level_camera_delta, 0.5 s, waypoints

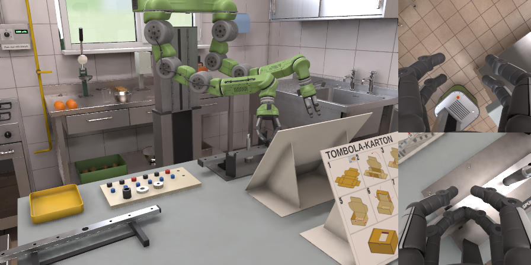R 285 456 1309, -5 87 -50, -100 0 9, 17, tips 18 -17 147, 18 17 147, -18 6 145, -18 -7 145. L 570 415 1594, 33 94 -6, -18 0 -98, 57, tips 18 37 146, 18 -36 147, -18 -36 147, -18 37 147. Base. Camera 554, 0 31 95, 100 1 0

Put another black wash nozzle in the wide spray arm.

R500458449500500500519t500491500i500509500m500521502r500480502 L501500499500499500501t500501500i500500500m500500500r500501500 B500500500
